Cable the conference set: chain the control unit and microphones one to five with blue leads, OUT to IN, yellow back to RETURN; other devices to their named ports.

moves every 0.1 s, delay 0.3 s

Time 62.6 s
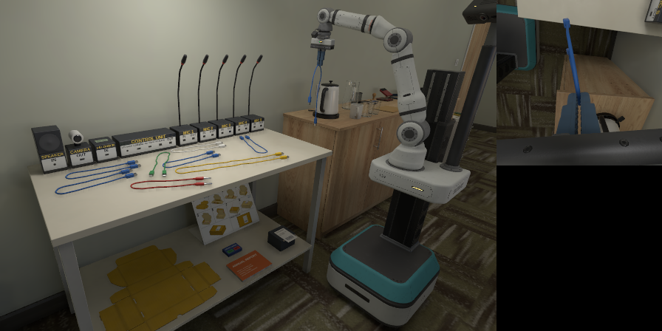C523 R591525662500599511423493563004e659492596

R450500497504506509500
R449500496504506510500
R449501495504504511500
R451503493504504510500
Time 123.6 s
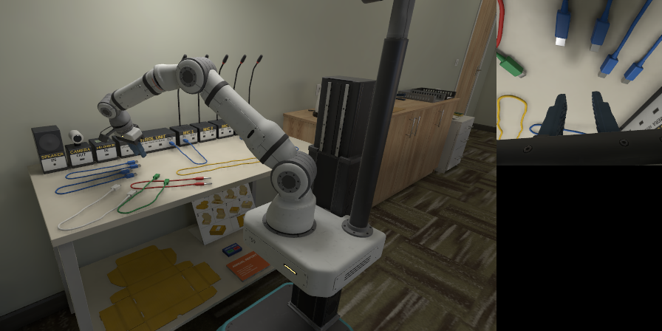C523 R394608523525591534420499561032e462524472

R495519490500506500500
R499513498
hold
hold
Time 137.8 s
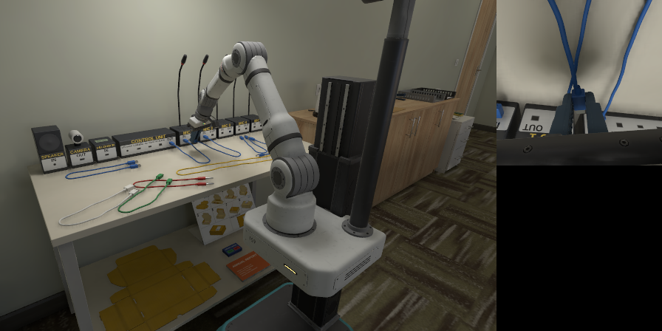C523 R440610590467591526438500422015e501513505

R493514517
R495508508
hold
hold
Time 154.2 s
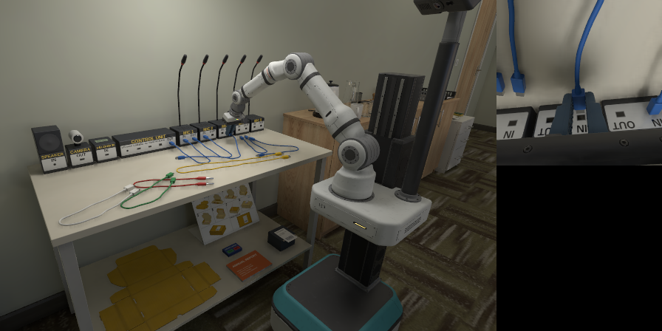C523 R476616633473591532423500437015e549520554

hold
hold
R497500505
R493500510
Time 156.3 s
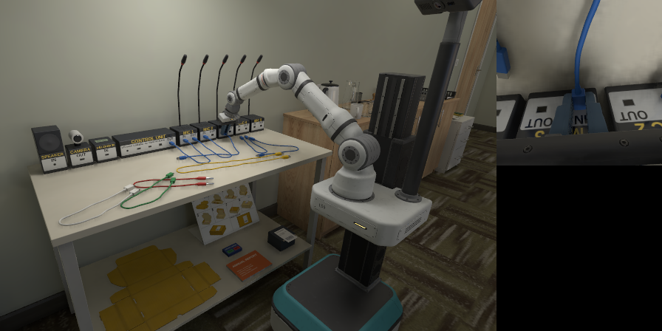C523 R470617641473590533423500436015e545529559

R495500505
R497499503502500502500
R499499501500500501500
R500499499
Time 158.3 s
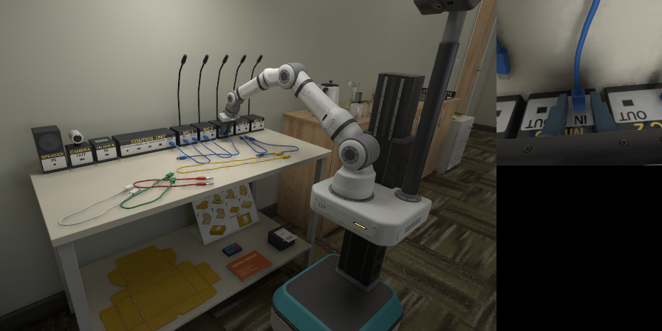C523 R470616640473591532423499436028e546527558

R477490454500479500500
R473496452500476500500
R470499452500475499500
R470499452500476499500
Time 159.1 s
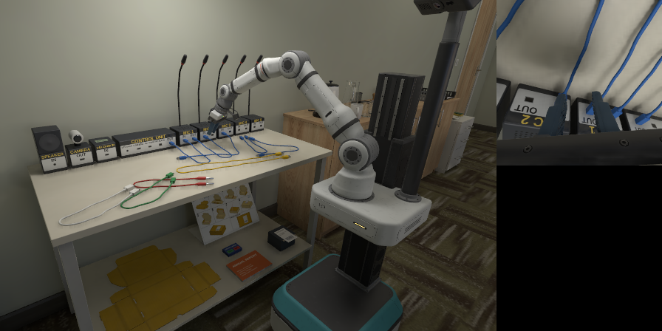C523 R453607604460591513471501404032e544516544

R471499452500475500500
R471500452500476500500
R471501454500477500500
R474501457499478500500
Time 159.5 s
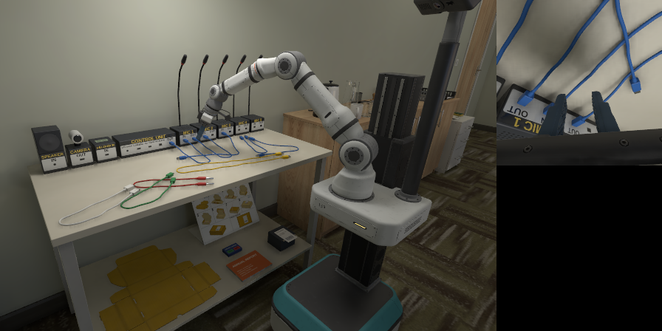C523 R441607583458591497507500400032e539518538

R481505468499483500500
R488509480500490501500
R494507490500495501500
hold
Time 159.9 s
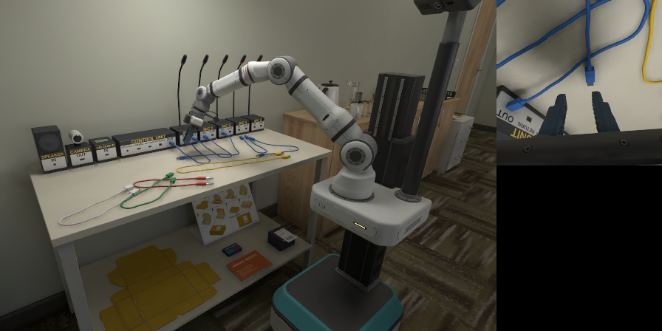C523 R431608565461591484537500407032e532523534

hold
hold
hold
R501509500502504495500
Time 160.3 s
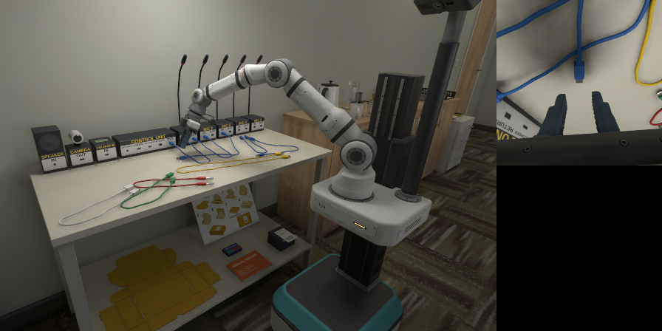C523 R429610562461591483541500409032e530524534

R502518499503507491500
R501523498502505492500
R501523499502503496500
R501521500
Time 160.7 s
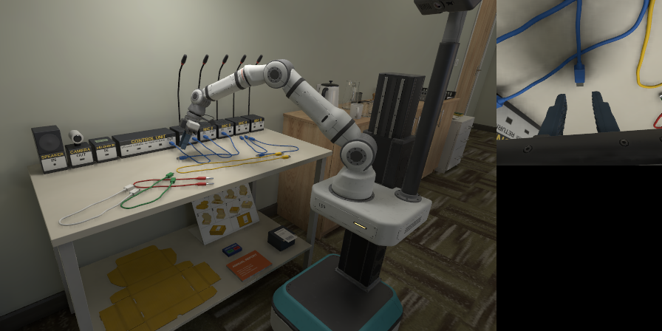C523 R430613562467593487537500407032e528526533

R500518500
R500509501
hold
hold
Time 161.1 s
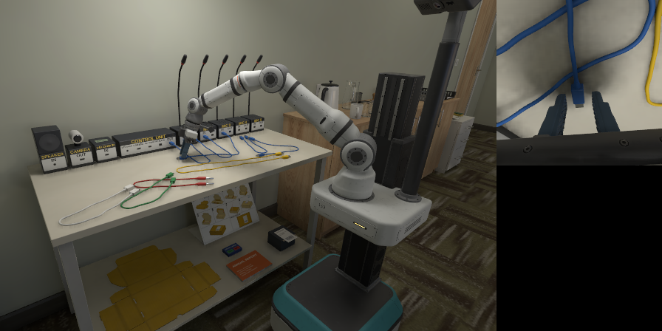C523 R430623562470595489534500406032e526529533

R500500500
R500501500500500499468
R500500500
hold
hold
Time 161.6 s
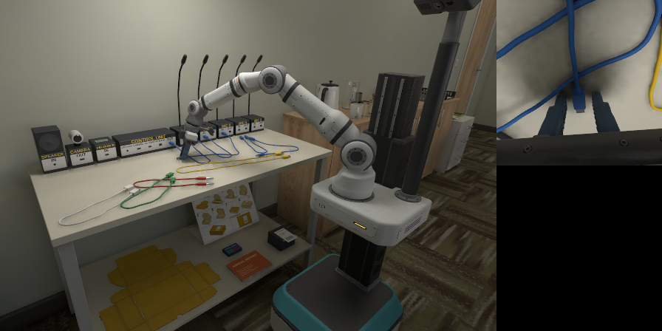C523 R430623562470595489534500406032e525530533

hold
hold
R500498500
R500486500
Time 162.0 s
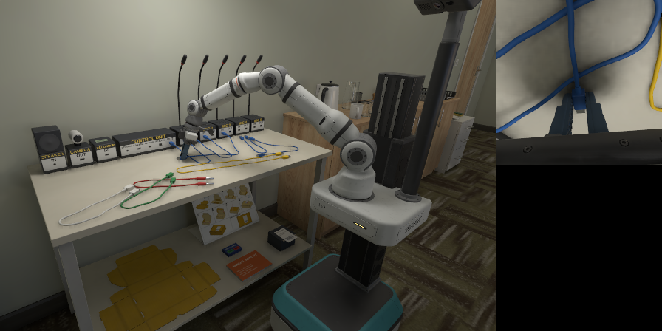C523 R430623562470595489534500406015e525530533

R502474503500502501500
R510467514500509501500
R520470527499517501500
R527481539499524502500
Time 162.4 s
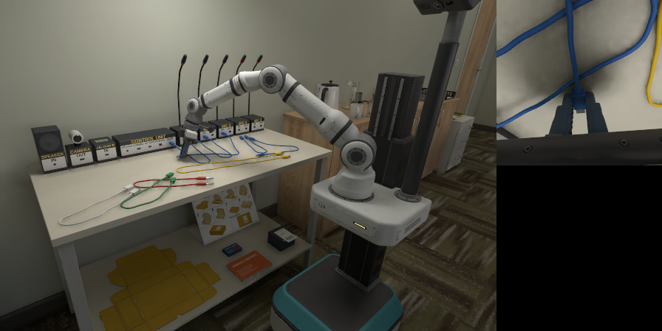C523 R431616563469595490532500405015e527527533

R532494546500529503500
R533500548500530503500
R533500548500530503500
R534500548501531502500
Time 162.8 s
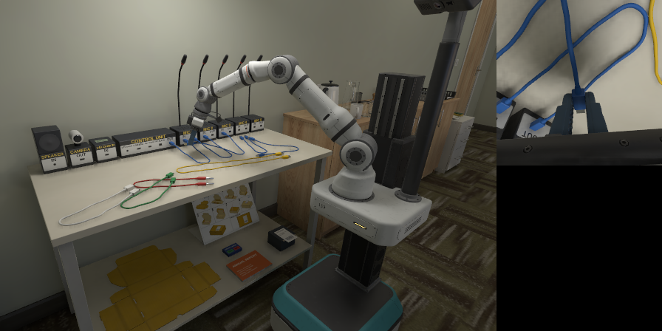C523 R442610580465593502495500400015e536519536

R534500548501531502500
R534500549502531502500
R532501549502530502500
R524507546502526502500
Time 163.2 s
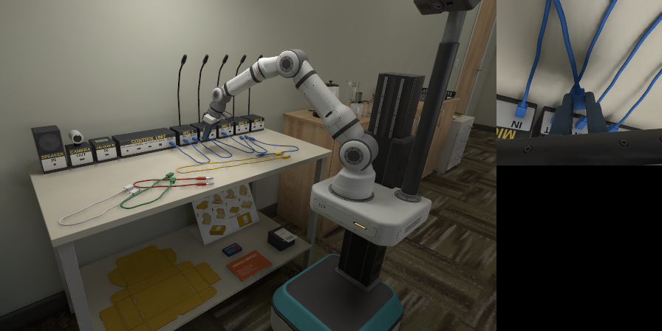C523 R454609599465592516456499410015e543515540

R513513541501520501500
R501517531501512500500
R495515520
R495509509
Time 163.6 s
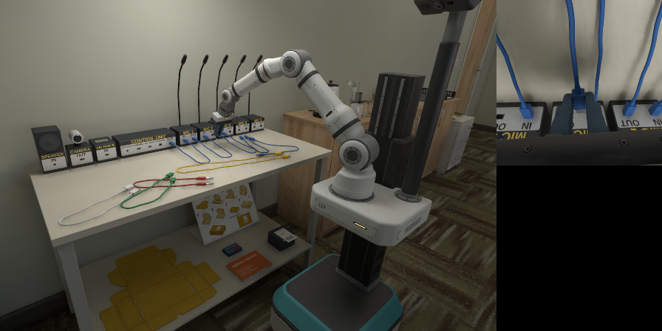C523 R464612619472591531426499433015e545518547

hold
R499499500500500501500
hold
hold
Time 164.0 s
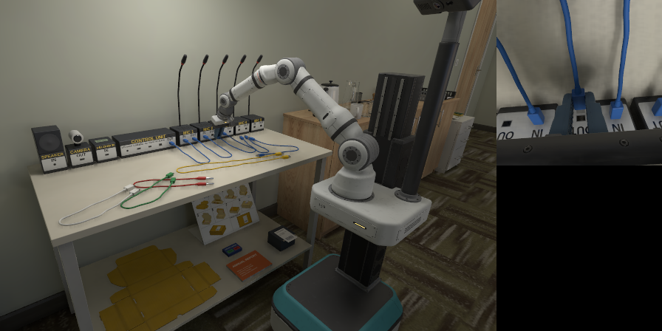C523 R463617624473591533423500436015e542523550

R498500504
R495500509
R494501510
R495501508
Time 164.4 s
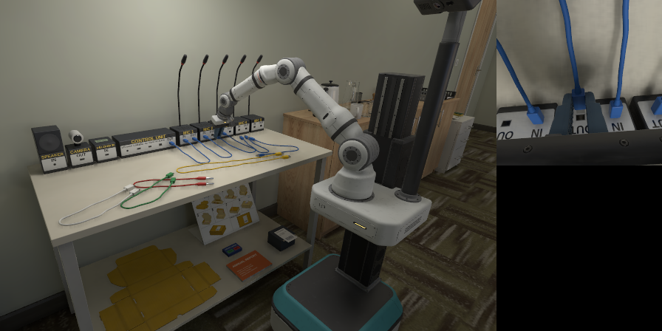C523 R462617626473591532423500436015e542524551

R495500506
R495499505
R497500503
hold
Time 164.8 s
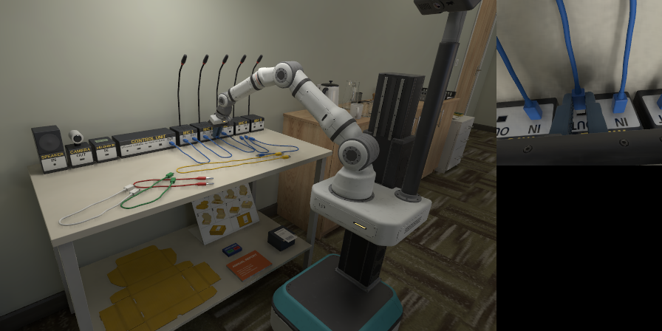C523 R460617629473591532423500436015e540527553

hold
R497500504501500500500
R495500506
R494500507501500501500
R494500508502500502500
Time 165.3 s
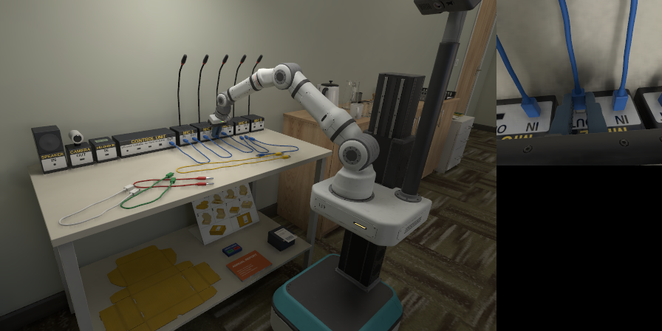C523 R459617629473591532423500436015e539529553

R493500509503500502500
R493500508503500502500
R493500508
hold
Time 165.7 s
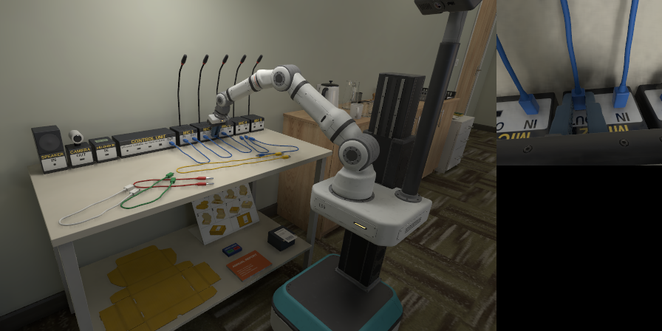C523 R458617631473590533423500436015e539530554

hold
R496500506502500502500
R498500503501500501500
R499500501
R501500499500500500500
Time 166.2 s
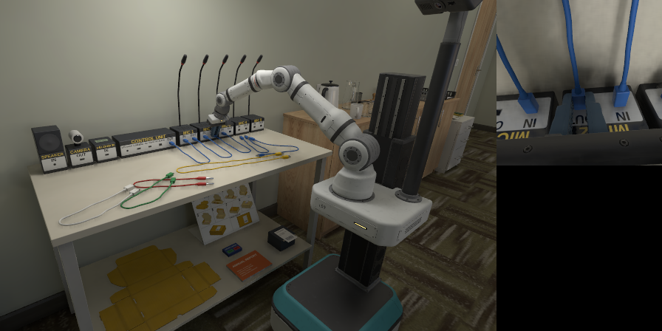C523 R458617631473591533423500436015e538531554

R501499498
hold
hold
R501500498499500500513
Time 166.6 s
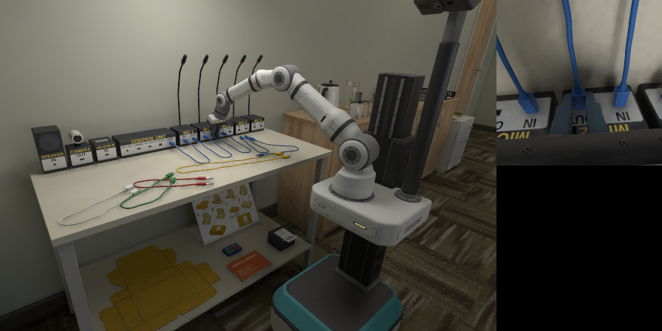C523 R458617631473590533423500436015e539530554

hold
R501499499
hold
hold
hold
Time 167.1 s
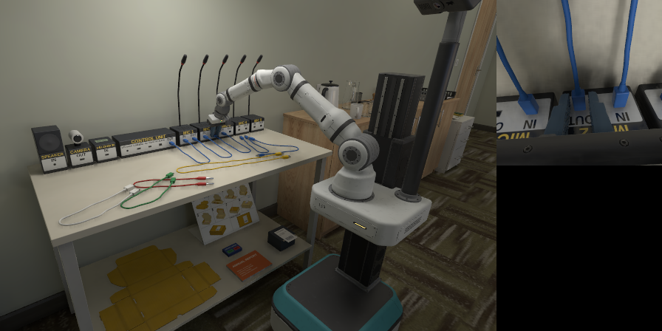C523 R458617631473591532423500436028e539530554

R505489496
R513478493500499500503
R529475497501497500500
R543483503500495500500
R552491508500494500500
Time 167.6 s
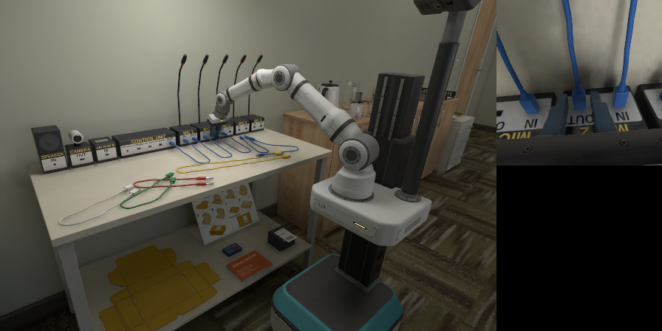C523 R459614630473591532423500436028e541525552

R554495511500494500500
R554498512500493499500
R553499512500493499500
R552500512500494499500
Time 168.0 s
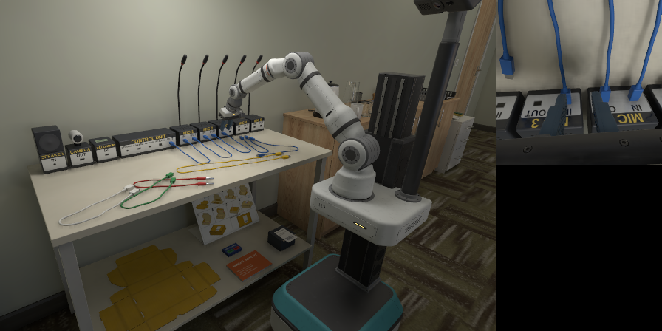C523 R481607632470590530429500430031e555514551

R549501511500494500500
R538506509500495500500
R524509506500497499500
R511507502
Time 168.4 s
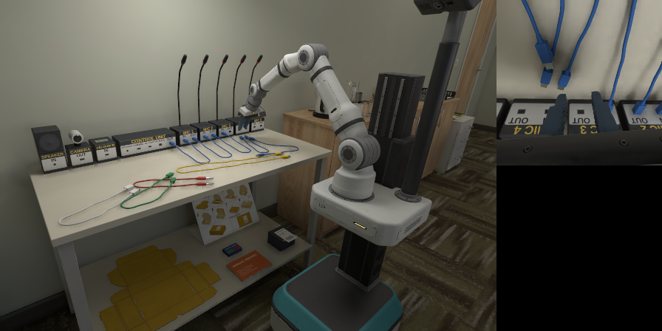C523 R503607638467590527436500423031e566509553

hold
R500500500500500500500
hold
hold
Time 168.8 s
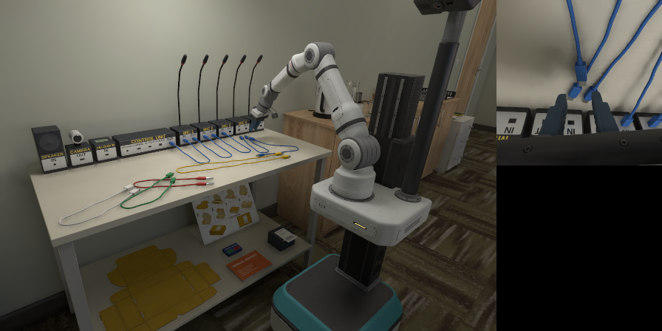C523 R509610639467591526438500421031e569509555

R499507498498498505500
R498514496497497510500
R500520497497498509500
R499520498498499505500
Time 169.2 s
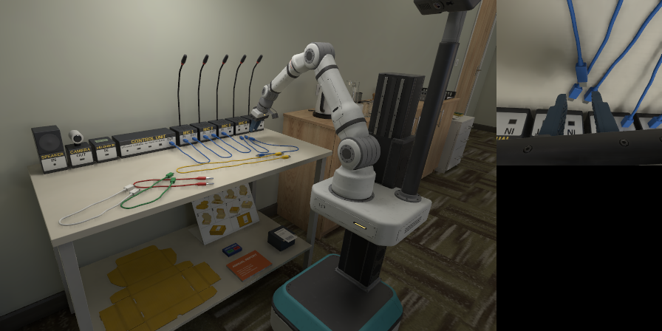C523 R509611639464590525439497421031e569509555

R499520499
R500517500
R500509500
R500503500
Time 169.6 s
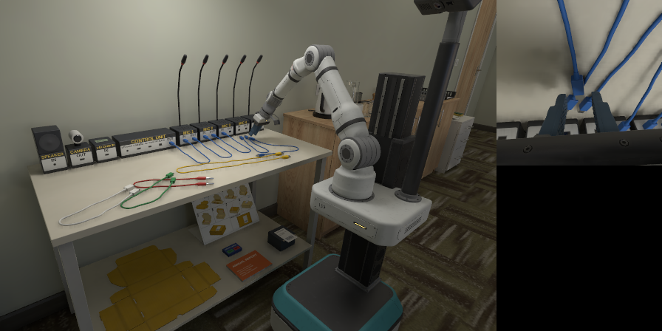C523 R509619638456587521441490420031e570512560

hold
hold
R500500499500500500469
hold
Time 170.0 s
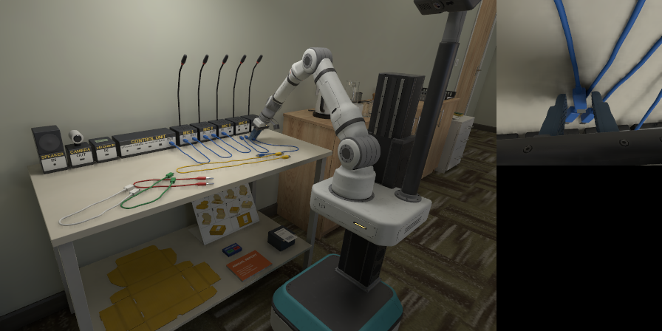C523 R509622638456587521441490420031e569513561

hold
hold
hold
hold
R500494500
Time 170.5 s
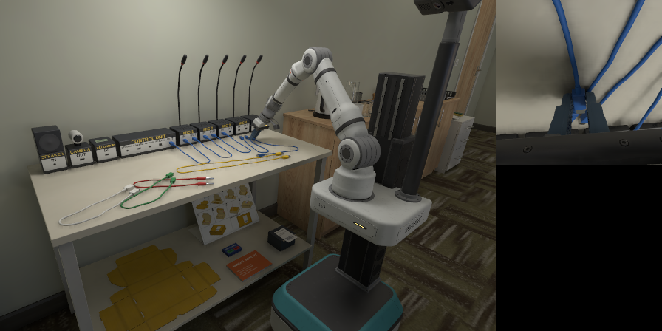C523 R509622638456587521441490420015e569513560

R500483500
R503473506501501500500
R509468515501503499500
R516474526501506497500
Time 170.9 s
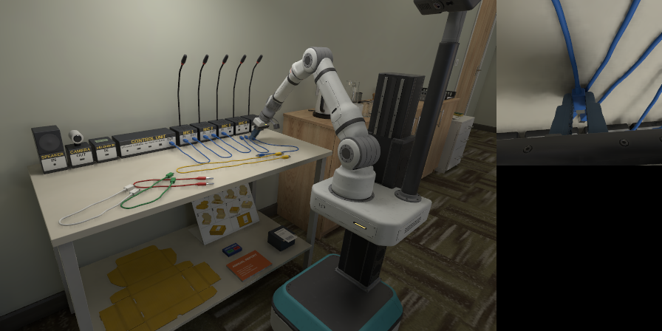C523 R509617638456587521441490420015e570512559

R522487536501510495500
R525499543501511495500
R525504545501511495500
R519507542501510495500
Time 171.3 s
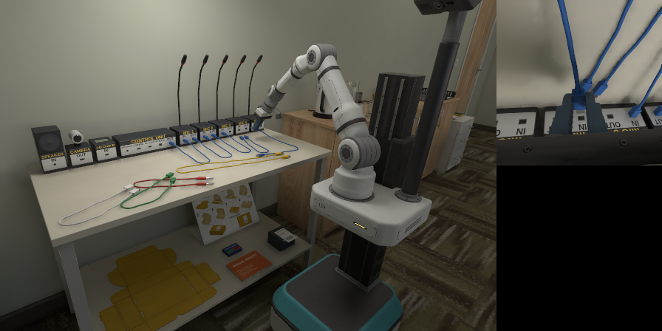C523 R516609651463589527432494427015e573511560

R508512536501507496500
R499516528501504498500
R494516520501502499500
R494510511
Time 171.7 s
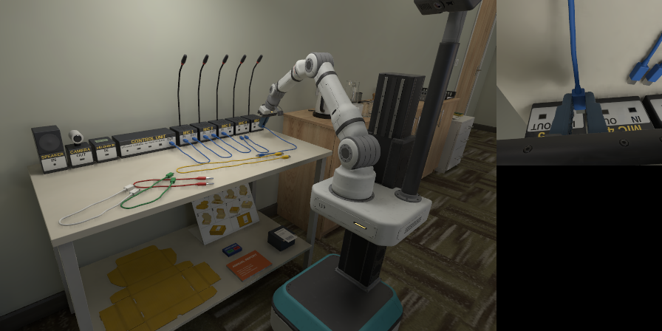C523 R522613668472591532424499435015e572521569

R496504504
hold
hold
R497501504
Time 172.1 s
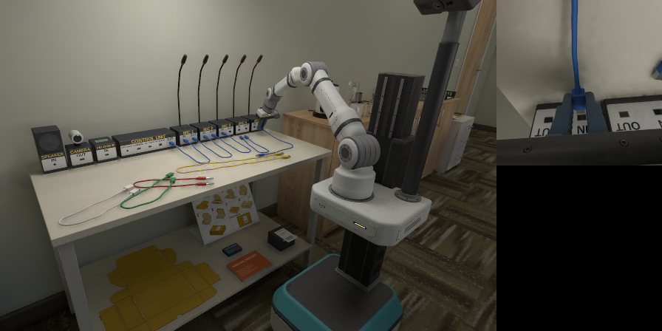C523 R520616672473591533423500436015e570527574

R494502508
R492502509
R493500507
R494499506
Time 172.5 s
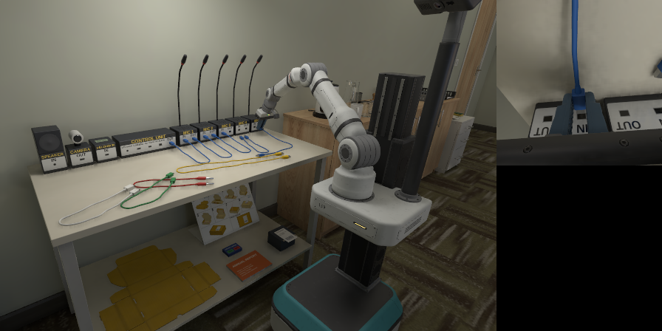C523 R519617674473591533423500436015e569530575

R495499506
hold
R498500502
hold
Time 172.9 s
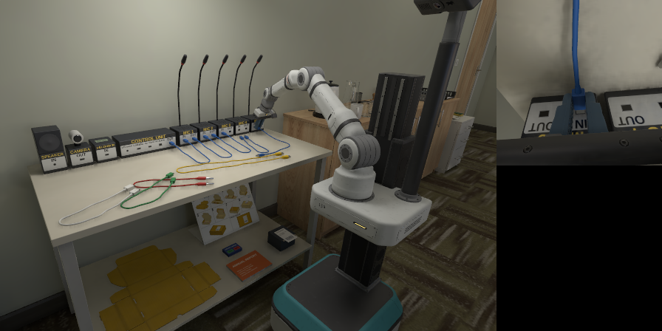C523 R516617677473591532423500436015e567533577

hold
R496500504
R494500507501500501500
R494500508502500501500
R493500509503500502500
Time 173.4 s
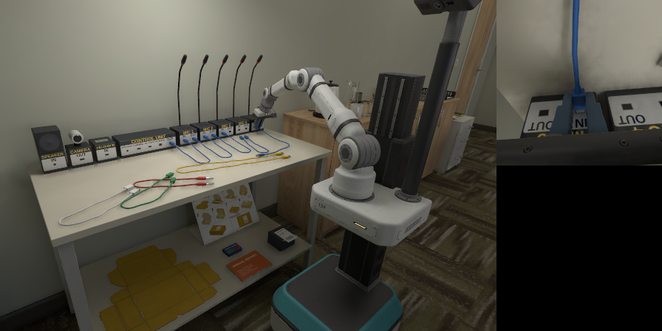C523 R516617677473591532423500436015e567534577

R491500510
R490500512503500503500
hold
hold
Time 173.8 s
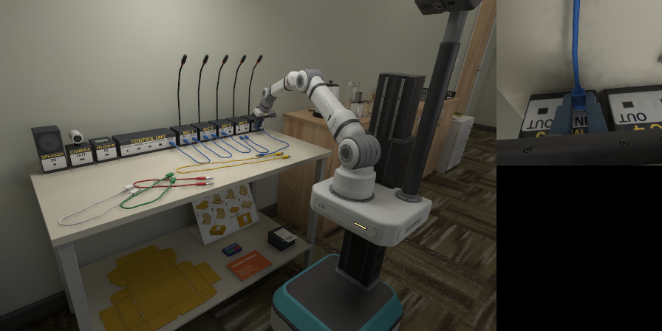C523 R515617678473591532423500436015e567536578

R495500506503500502500
R497500503502500501500
R499500501
R500500499501500500500
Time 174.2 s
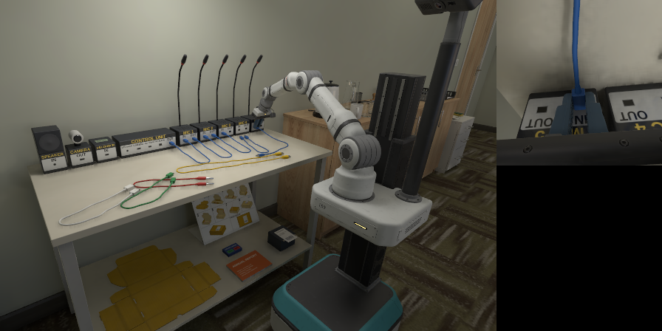C523 R515617678473591532423500436015e567536579

R501500498
hold
hold
R501500498500500500513
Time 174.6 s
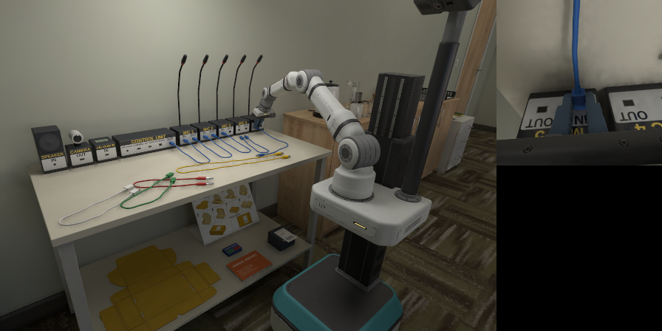C523 R515617678473591533423500436015e567535578

hold
hold
hold
hold
hold
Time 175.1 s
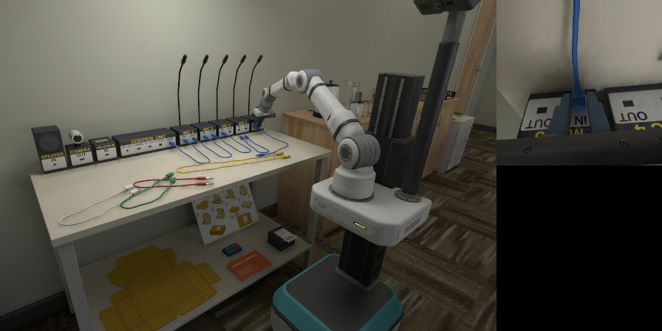C523 R515617678473591532423500436028e567535578

R502488495500501500500
R502478487500502500500
R492475474500505500500
R480482464500509500500
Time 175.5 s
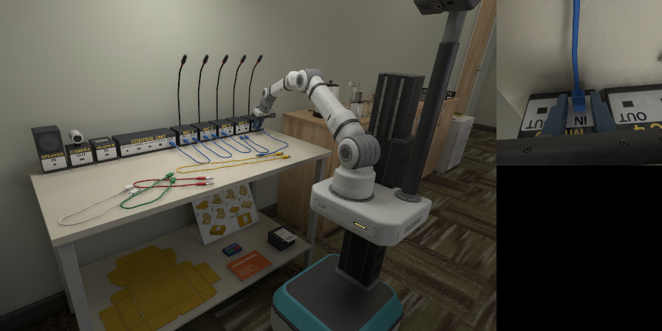C523 R516614677473591533422500437028e567533577

R471490459500512500500
R469495458500513500500
R467499459499513500500
R469501461499512500500
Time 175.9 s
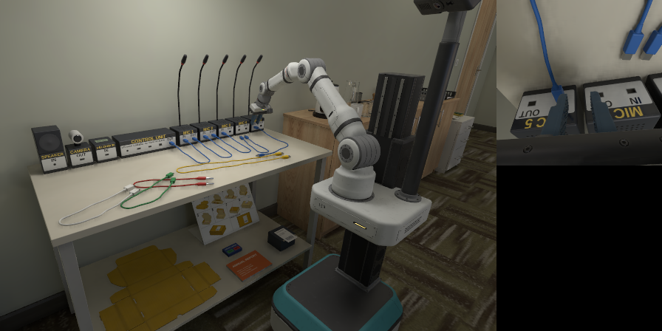C523 R509607663477590536416500446028e564521566

R476505471500509500500
R485508482500506500500
R493507492
hold
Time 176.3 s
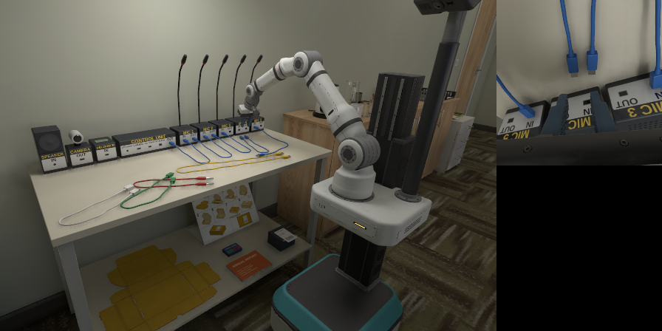C523 R496608646484590540407500462028e558516557

hold
hold
R499511500
R498522499500498500500
R498526499
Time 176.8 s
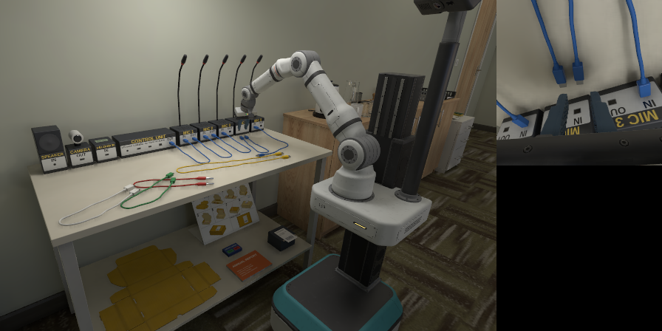C523 R495610645485591540407500464028e556516556

R500522500
R500519500
R500517500
R500509500
